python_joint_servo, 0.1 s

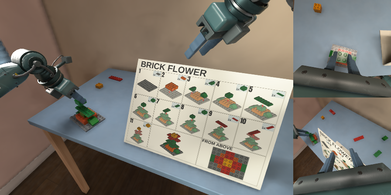R joints 104 58 -60 113 -88 96 37, 452 -224 312, 56 21 -81, 34 -94 -1, 46. L joints 76 36 -61 82 -103 81 -5, 604 160 103, 33 -32 -89, -71 -70 -1, 30. Torso joints 256. Base. Head -11 35. Camera 116 -17 421, 80 -16 -57, -20 -98 0
right.servo_j([1.822, 1.012, -1.052, 1.977, -1.531, 1.675, 0.649])
right.gripper.move(0.046)
left.servo_j([1.330, 0.632, -1.070, 1.430, -1.797, 1.410, -0.087])
left.gripper.move(0.030)
torso.move(0.256)
base.move(0.000, 0.000, 0.000)
head.move(-0.199, 0.612)

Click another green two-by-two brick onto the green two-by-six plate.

left.servo_j([1.311, 0.636, -1.073, 1.456, -1.782, 1.407, -0.119])
left.gripper.move(0.000)
head.move(-0.197, 0.611)
